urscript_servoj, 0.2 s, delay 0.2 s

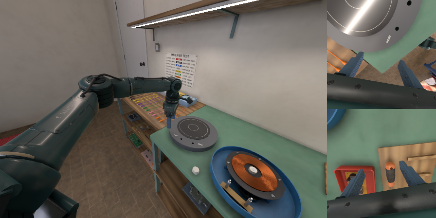R joints 75 64 -65 72 -100 100 -60, 493 -491 107, -1 -1 -100, 92 -40 -1, 80. L joints 101 23 -107 64 105 -84 -50, 581 163 113, -1 1 -100, -100 -3 1, 80. Torso joints 328. Base. Camera 114 32 480, 80 30 -51, 35 -94 0
servoj([1.3123, 1.1209, -1.1392, 1.2636, -1.7504, 1.7371, -1.0538]) # right
rq_move(70) # right
servoj([1.7595, 0.4043, -1.8692, 1.1220, 1.8304, -1.4630, -0.8685]) # left
rq_move(70) # left
set_torso([0.328])
set_base([0.000, 0.000, 0.0000])

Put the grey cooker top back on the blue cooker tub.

servoj([1.3323, 0.9151, -1.1551, 1.3492, -1.7664, 1.7715, -0.9179]) # right
servoj([1.7357, 0.3463, -1.8605, 1.0309, 1.8218, -1.4645, -0.9226]) # left
set_base([0.000, 0.000, 0.0001])
